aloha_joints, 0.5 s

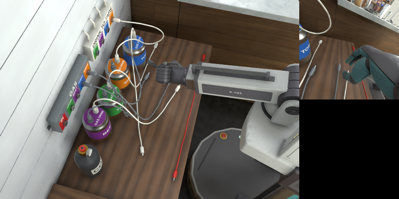R joints -15 78 18 -41 -86 128, 560 -2 916, 25 -9 -96, -21 -98 3, 27, tips 15 27 122, 24 68 123, 6 69 123, -9 32 79, -18 32 70. Torso joints 709. Base. Camera 194 771 2155, 26 -42 -87, -85 -53 0
[-0.262, 1.353, 0.018, -0.715, -1.503, 2.236, 0.29, 0.015, 0.027, 0.122, 0.024, 0.068, 0.123, 0.006, 0.069, 0.123, -0.009, 0.032, 0.079, -0.018, 0.032, 0.070, 0.709, 0.000, 0.000, 0.000]

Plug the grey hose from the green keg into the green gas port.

[-0.097, 1.319, 0.074, -0.483, -1.687, 2.588, 0.30, 0.015, 0.027, 0.122, 0.024, 0.068, 0.123, 0.006, 0.069, 0.123, -0.009, 0.032, 0.078, -0.018, 0.032, 0.070, 0.709, 0.000, 0.000, 0.000]
